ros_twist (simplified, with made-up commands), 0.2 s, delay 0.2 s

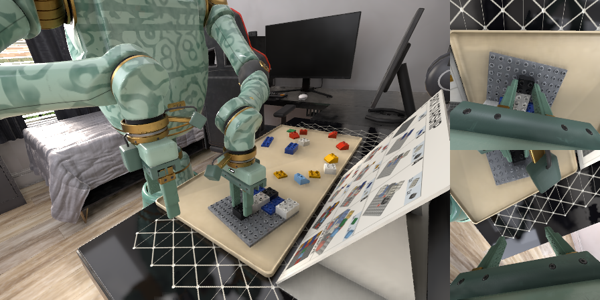R 401 -199 136, -1 0 -100, 99 -10 -1, 80. L 438 -34 36, -1 -1 -100, -100 10 1, 30. Base. Camera 730 -321 372, -69 59 -42, 67 74 -7

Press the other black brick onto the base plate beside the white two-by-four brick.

right_twist: {linear: {x: 0.000, y: 0.000, z: 0.000}, angular: {x: 0.00, y: 0.00, z: 0.00}}
right_gripper: {position: 0.080}
left_twist: {linear: {x: -0.001, y: 0.037, z: 0.059}, angular: {x: 0.00, y: 0.01, z: -0.07}}
left_gripper: {position: 0.041}
cmd_vel: {linear: {x: 0.000, y: 0.000}, angular: {z: 0.00}}
